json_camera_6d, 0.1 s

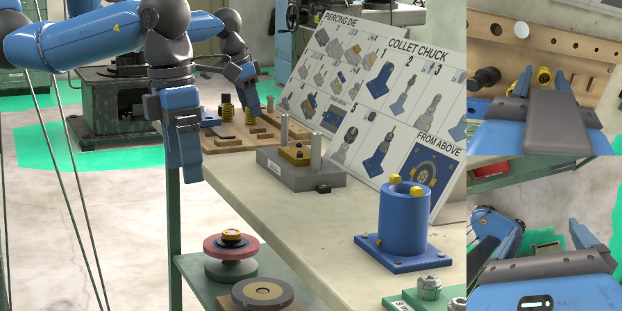R -72 17 1152, 11 97 23, 30 19 -93, 94. L 46 -116 1930, 28 89 36, 32 27 -91, 48. Base. Camera 489, 0 -96 -29
{"right": {"position": [-0.072, 0.017, 1.152], "rotation": [0.947, -0.176, 0.269, 0.301, 0.191, -0.934], "gripper": 0.094}, "left": {"position": [0.046, -0.116, 1.930], "rotation": [0.903, -0.376, 0.209, 0.322, 0.270, -0.908], "gripper": 0.048}, "base": [0.000, 0.000, 0.000]}

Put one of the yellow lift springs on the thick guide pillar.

{"right": {"position": [-0.072, 0.017, 1.152], "rotation": [0.947, -0.177, 0.269, 0.301, 0.191, -0.934], "gripper": 0.094}, "left": {"position": [0.046, -0.111, 1.931], "rotation": [0.903, -0.377, 0.208, 0.322, 0.270, -0.908], "gripper": 0.048}, "base": [0.000, 0.000, 0.000]}
